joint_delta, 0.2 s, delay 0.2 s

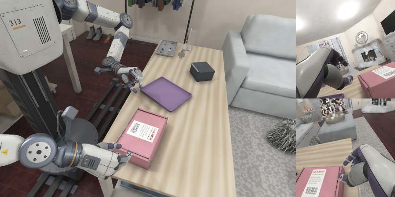R joints 97 55 -120 101 42 -9 114, 624 -163 170, 11 76 -65, 99 -15 0, 12, tips 15 28 124, 15 66 125, 6 43 74, -10 40 66, -22 39 59. L joints 44 60 -91 126 -60 -61 127, 506 143 150, 77 -37 -51, -57 -4 -82, 17, tips 15 -24 124, 15 -69 125, 7 -43 74, -10 -41 66, -21 -39 59. Torso joints 625. Base. Camera 786 -385 638, -29 68 -68, 90 44 6

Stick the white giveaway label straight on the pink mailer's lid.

R501499499500500500500501t500499500i499500500m500500500r500500501l500500500 L500501501504503499497500t500500500i500500500m499500500r500500499l500500499
